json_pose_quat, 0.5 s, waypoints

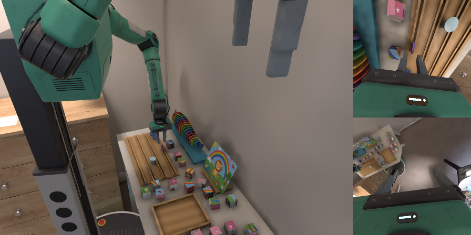R 420 -551 800, 0 0 -100, 0 -100 0, 110. L 315 269 73, 0 0 -100, -96 -27 1, 25. Base. Camera 292 -847 889, 8 85 -52, 99 -11 -2
{"right": {"position": [0.420, -0.551, 0.800], "rotation": [0.000, -1.000, 0.000, 0.001], "gripper": 0.110}, "left": {"position": [0.315, 0.269, 0.073], "rotation": [0.003, 0.797, -0.604, -0.001], "gripper": 0.025}, "base": [0.000, 0.000, 0.000]}

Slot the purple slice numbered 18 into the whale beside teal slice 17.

{"right": {"position": [0.420, -0.550, 0.800]}, "left": {"position": [0.315, 0.270, 0.042], "rotation": [0.003, 0.796, -0.606, -0.001]}}
